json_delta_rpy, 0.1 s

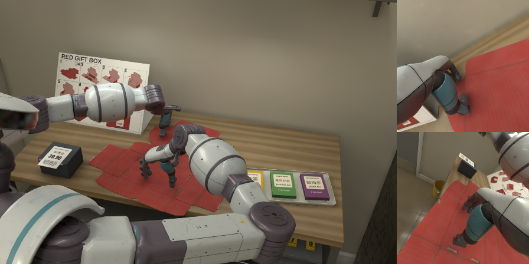R 662 -42 42, 4 0 -100, -2 100 0, 85, tips 21 6 154, 30 111 155, 6 111 154. L 969 126 2, -5 -2 -100, -93 -36 6, 28, tips 24 -26 133, 24 -93 135, 9 -54 92. Base. Camera -255 -677 1057, 72 38 -59, 48 -88 2

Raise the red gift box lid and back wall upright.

{"left": {"grip": 0.22, "index": {"index_x": -0.2, "index_y": 1.5, "index_z": 0.0}}}
